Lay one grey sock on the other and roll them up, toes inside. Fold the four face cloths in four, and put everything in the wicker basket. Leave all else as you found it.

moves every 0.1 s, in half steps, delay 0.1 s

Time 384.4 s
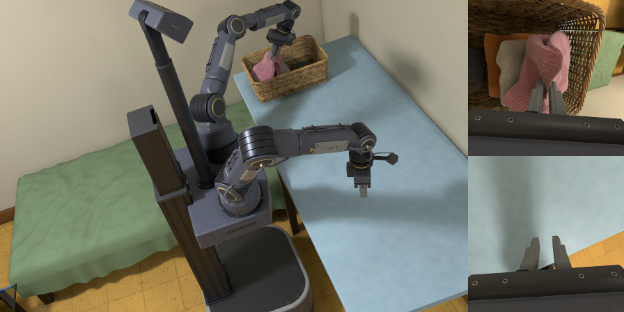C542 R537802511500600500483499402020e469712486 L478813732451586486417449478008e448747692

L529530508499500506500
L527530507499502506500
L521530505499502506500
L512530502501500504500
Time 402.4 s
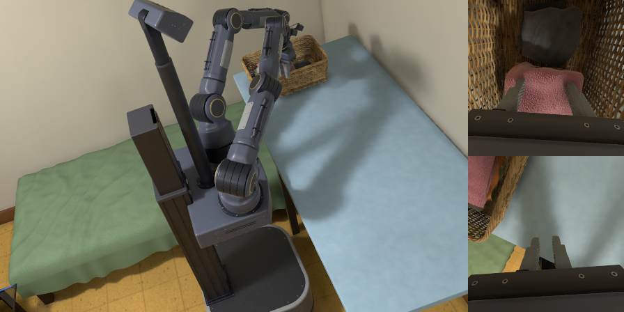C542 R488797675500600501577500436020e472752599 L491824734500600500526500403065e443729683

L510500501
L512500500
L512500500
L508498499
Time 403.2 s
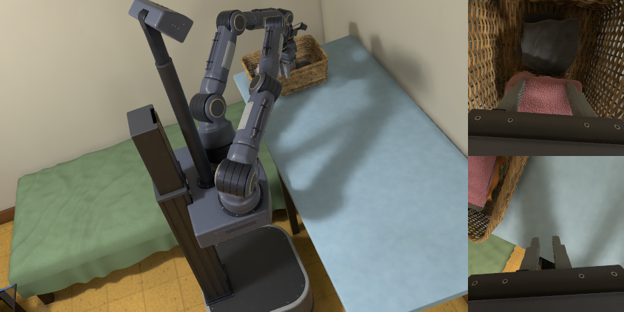C542 R488797675500600501577500436020e472752599 L495824735500600500526499403065e446732684

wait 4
L499496496
hold
hold
hold
L498488498500502500525
L498474498
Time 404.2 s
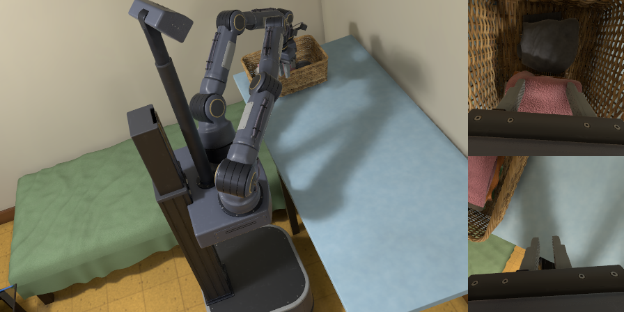C542 R488797675500600501577500436020e472752599 L495824735500600499526499403065e446731684

L500458498502500500500
L500446498
L489438495
L477434493
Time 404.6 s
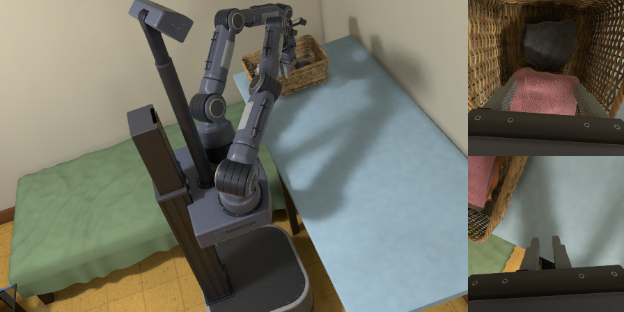C542 R488797675500600501577500436020e472752599 L495816735500600500526500403090e445728682

L462432489
L454436486
L447440483
L447446481
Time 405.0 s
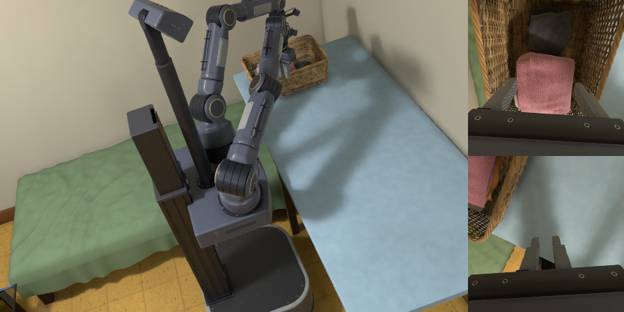C542 R488797675500600501577500436020e472752599 L488803734500600500526500403090e438720677

L447450481
L447452479
L447458477
L453466478
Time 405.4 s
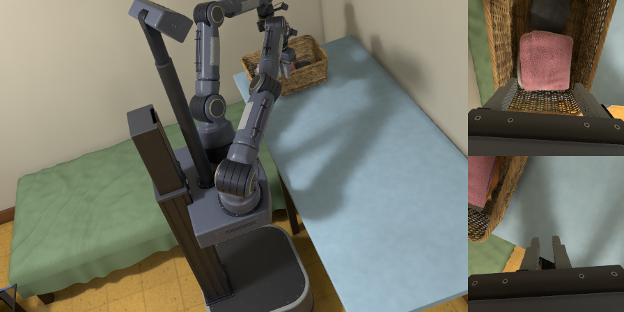C542 R488797675500600501577500436020e472752599 L477792730500600500526500403090e428712671

L463478483
L474484487
L485490492
hold
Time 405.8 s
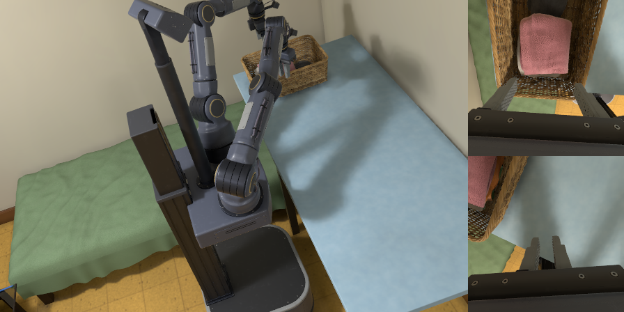C542 R488797675500600501577500436020e472752599 L469787726500600500526500403090e422708667

L498498498
hold
R499498494500500500540 L499498496
R502498482500502500540 L500498488
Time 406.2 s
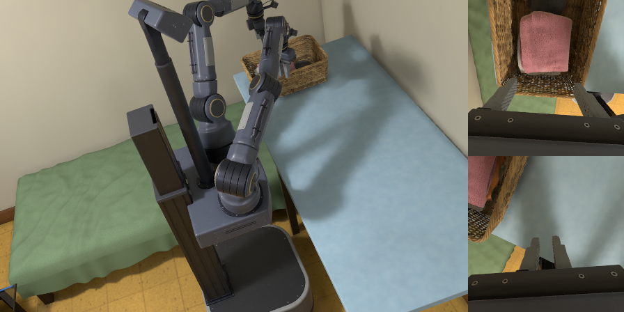C542 R488797675500600501577500436020e472752599 L469787726500600500526500403090e421708666

R507496463500506500540e557466458 L501496478
R514492440500510500540 L505494465
R518490423500512500540 L506494455
R522488406500514500540 L507494445
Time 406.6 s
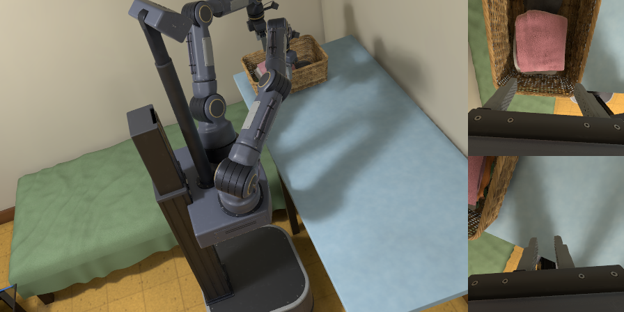C542 R491797666500600500573500432040e486742585 L470786721500600500526500403090e419706663

R523490396500514500540 L508494438
R524490390498516500529e553456398 L509492434
R522490390498516502500e543464399 L508494436
R520488388498516502500e533462397 L508494436
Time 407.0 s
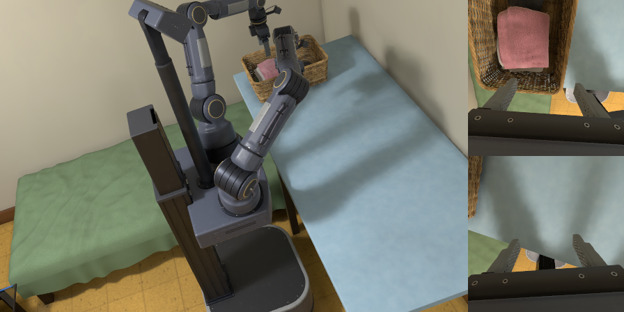C542 R496794644501600500565500424090e498731563 L472785708500600500526500403090e414703658

R520488388498516500500e521462398 L509494434
R518488391498516500500e511464400 L509494434
R516490393500516500500e501468401 L508494436
R516490389500516500500 L508492434
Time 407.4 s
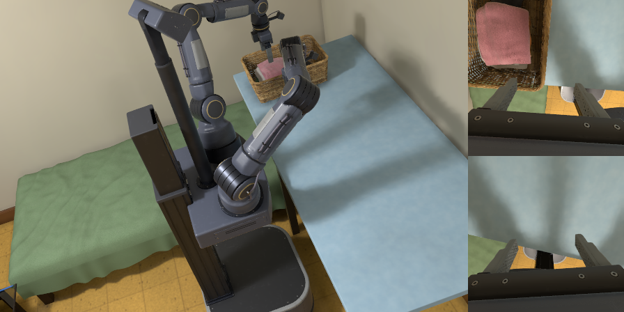C542 R500793624500600500556500417090e501725546 L474785697500600500526500403090e411702655

R512490390498514500500 L509494434
R514490389498514500500 L510494436
R512490390498512500500e467474403 L510494436
R511490388500512500500 L508494434
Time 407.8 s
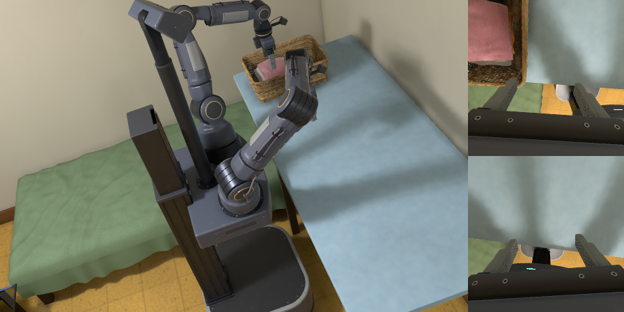C542 R503791601501600500546500411090e496717524 L476784683500600500526500403090e408701652

R511490388500512500500 L508494434
R511488388500512502500 L508494434
R511490388498514502500 L509494434
R511490388498514500500e411472439 L509494434
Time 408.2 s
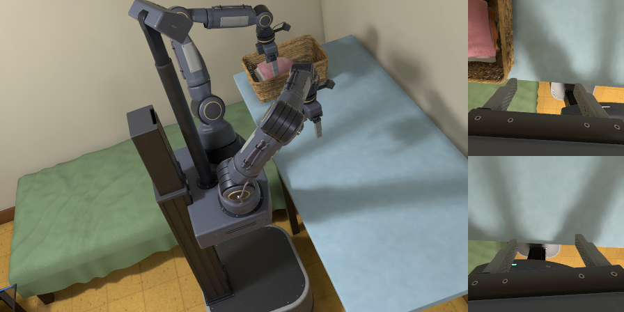C542 R506789577500600500538500408090e484711504 L478783670500600500526500403090e405701651

R510490392498512500500e405472456 L510494438
R507492402500510500500e406474476 L507496445498500502500
R505492415500510500500 L506496451
R504494435498508500500 L505496463500500500500
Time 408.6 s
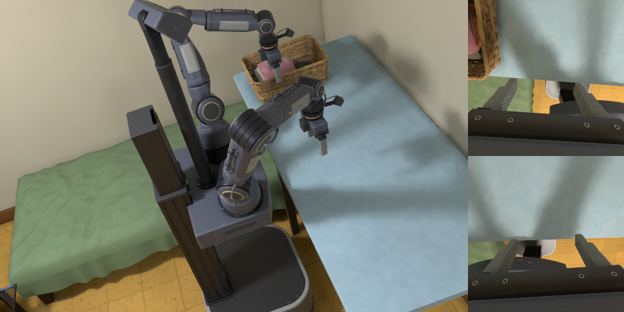C542 R508787554500600500530500405090e463705495 L480782657500600500526500403090e406701651

R502494455498506498500 L503498473
R501498474 L500500486
R499498490
hold
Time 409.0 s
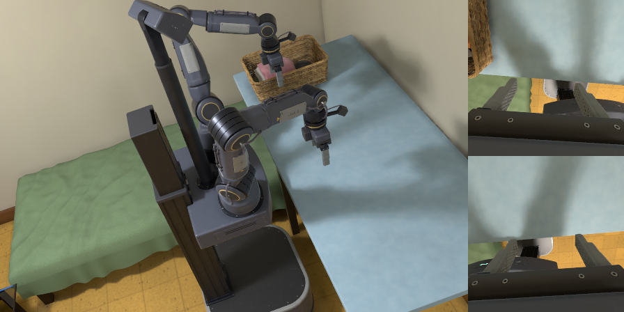C542 R509786544500600500525500403090e453702496 L481781651499600500526500403090e406701651

L498498500
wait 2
L498500500
L498500502
hold
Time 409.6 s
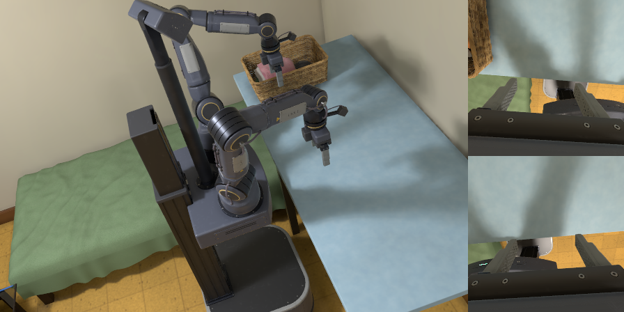C542 R509786544500600499525499403090e453702496 L481781651500600500526500403090e406701651

hold
hold
hold
hold
